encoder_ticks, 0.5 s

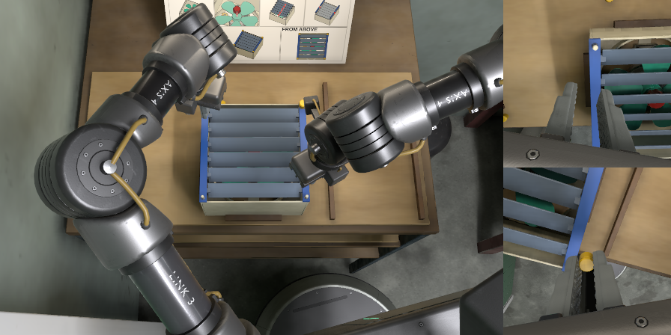R joints 121 -8 -99 102 -69 27 8, 398 64 182, 1 0 -100, 27 -96 0, 14. L joints 126 23 -127 89 -70 32 -58, 574 251 197, 0 0 -100, -49 -87 0, 22. Torso joints 724. Base. Camera 168 260 1045, 30 -9 -95, -25 -97 1
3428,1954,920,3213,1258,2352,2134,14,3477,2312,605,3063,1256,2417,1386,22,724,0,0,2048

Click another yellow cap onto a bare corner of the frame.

3442,1915,946,3217,1265,2364,2355,0,3477,2312,606,3064,1256,2417,1387,22,725,0,0,2048
